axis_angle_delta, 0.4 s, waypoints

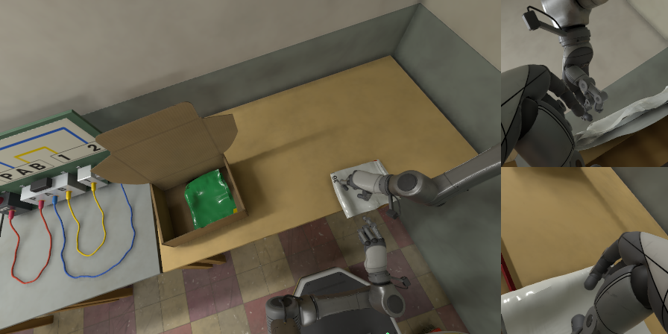R 511 -130 859, 1 1 -100, 81 59 1, 19, tips 16 25 122, 17 75 123, 6 47 81, -11 44 72. L 392 -123 827, 88 -10 -47, -47 6 -88, 43, tips 12 -11 131, 16 -91 132, 7 -47 80, -11 -44 71. Base. Camera 339 206 1693, 43 -1 -90, -28 -95 -12

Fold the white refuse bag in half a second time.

right position: -0.1 2.2 -0.2; rotation: -0.01 0.00 -1.00 17.1; gripper: 1.9; thumb: 0.0 0.0 0.0; index: 0.0 0.0 0.0; middle: 0.0 0.0 -0.1; ring: 0.0 0.0 -0.1
left position: 0.0 0.0 0.0; rotation: 0.96 -0.07 -0.27 0.5; gripper: 4.3; thumb: 0.0 0.0 0.0; middle: 0.0 0.0 0.0; ring: 0.0 0.0 0.0
base: 0.0 0.0 0.0
